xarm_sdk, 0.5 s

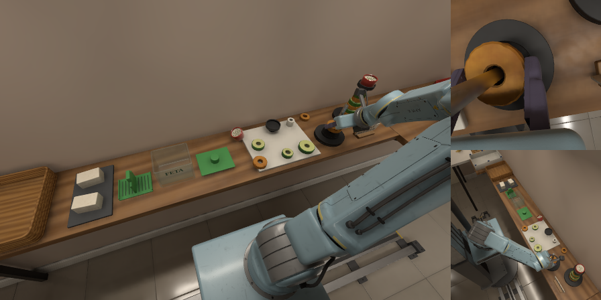R 382 -431 65, 58 -5 -82, -9 -100 0, 55. Base. Camera 12 160 573, 60 -20 -78, -32 -95 0
arm.set_servo_cartesian([382.3, -431.4, 65.4, 180.0, -35.3, -5.0])
arm.set_gripper_position(654)
base.move(0.0, 0.0, 0.0)

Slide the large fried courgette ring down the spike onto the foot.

arm.set_servo_cartesian([382.2, -431.3, 45.0, 179.9, -35.2, -4.9])
arm.set_gripper_position(648)
